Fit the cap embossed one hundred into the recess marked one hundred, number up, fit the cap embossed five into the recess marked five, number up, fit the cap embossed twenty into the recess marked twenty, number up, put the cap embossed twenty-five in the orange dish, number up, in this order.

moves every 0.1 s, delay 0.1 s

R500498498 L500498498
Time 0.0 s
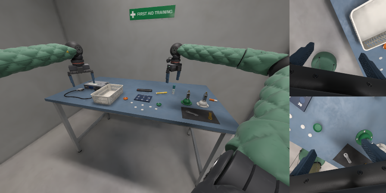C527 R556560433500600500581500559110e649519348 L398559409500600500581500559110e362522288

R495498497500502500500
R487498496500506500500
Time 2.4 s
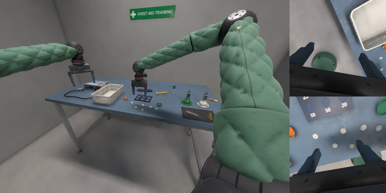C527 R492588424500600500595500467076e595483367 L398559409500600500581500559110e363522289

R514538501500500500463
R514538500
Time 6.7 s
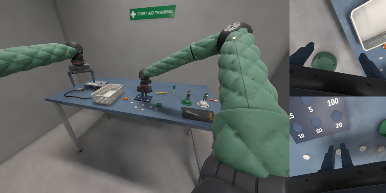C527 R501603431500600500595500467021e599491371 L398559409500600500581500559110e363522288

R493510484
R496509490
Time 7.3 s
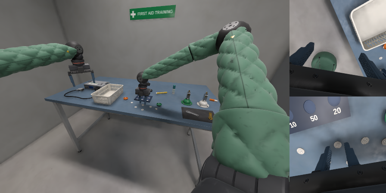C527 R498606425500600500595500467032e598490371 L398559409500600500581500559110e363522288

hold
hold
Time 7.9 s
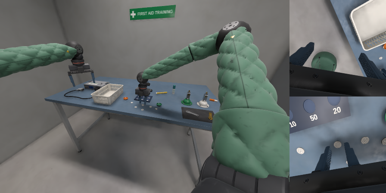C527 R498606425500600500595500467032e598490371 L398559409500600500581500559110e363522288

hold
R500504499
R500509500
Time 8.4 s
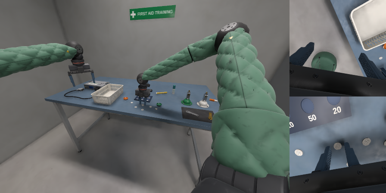C527 R498609425500600500595500467032e597491372 L398559409500600500581500559110e363522288

R500503498
hold
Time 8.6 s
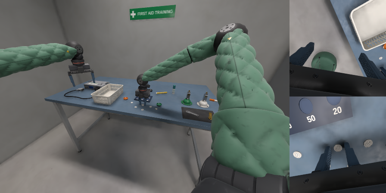C527 R498610425500600500595500467032e596492373 L398559409500600500581500559110e363522288

R500498499500500500484
hold
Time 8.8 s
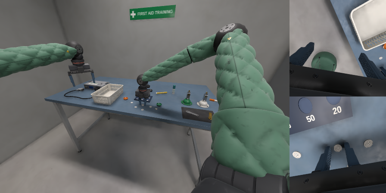C527 R498610425500600500595500467032e596492373 L398559409500600500581500559110e363522288

hold
hold
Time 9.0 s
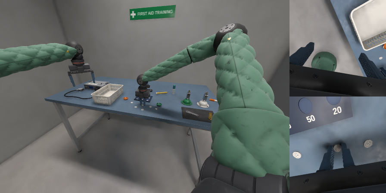C527 R498610425500600500595500467019e596492373 L398559409500600500581500559110e363522288

hold
R500499498501500500495
hold
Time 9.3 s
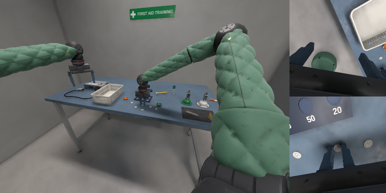C527 R498610425500600500595500467019e596492373 L398559409500600500581500559110e363522288

hold
hold
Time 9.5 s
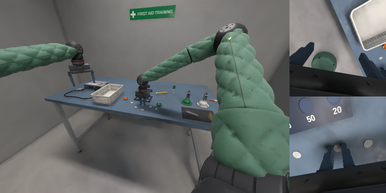C527 R498610425500600501595501467019e596492373 L398559409500600500581500559110e363522288

R501490500
R502482504
R508477518
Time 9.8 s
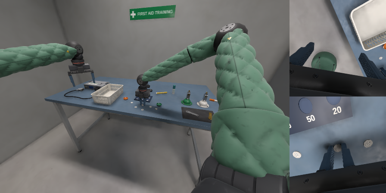C527 R498610425500600501595500467019e597491373 L398559409500600500581500559110e363522288

R516478532
R520485542
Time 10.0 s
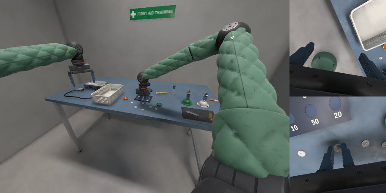C527 R499605429500600501595501467019e598491372 L398559409500600500581500559110e363522288

R522493547
R522500547500500499500
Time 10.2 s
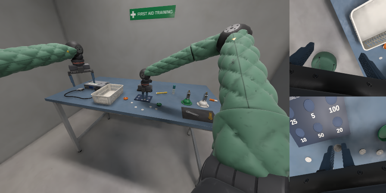C527 R504602438499600500595501468019e600493372 L398559409500600500581500559110e363522289

R520502543
R516503532
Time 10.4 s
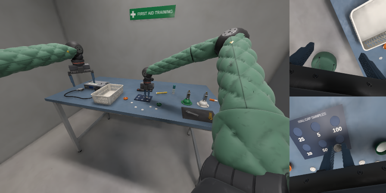C527 R508602448500600500595500468019e600496374 L398559409500600500581500559110e363522288

R510502520
R505500509
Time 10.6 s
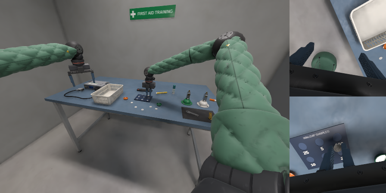C527 R512603455500600499595500467019e599499375 L398559409500600500581500559110e363522288

hold
hold
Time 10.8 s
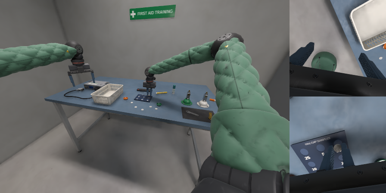C527 R513604458500600500595500467019e599500376 L398559409500600500581500559110e362522288

R500498498
R500499498
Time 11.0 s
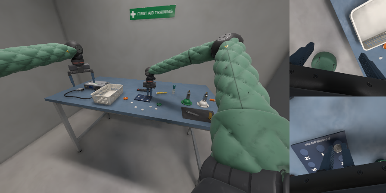C527 R513604458500600500595500468019e599500376 L398559409500600500581500559110e362522288

R501502499
R501506499
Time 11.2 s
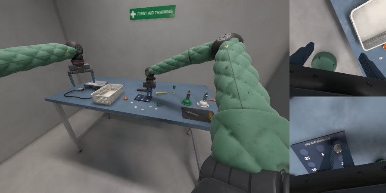C527 R513604458500600500595500468019e599500376 L398559409500600500581500559110e363522288

R500508499
R500507498
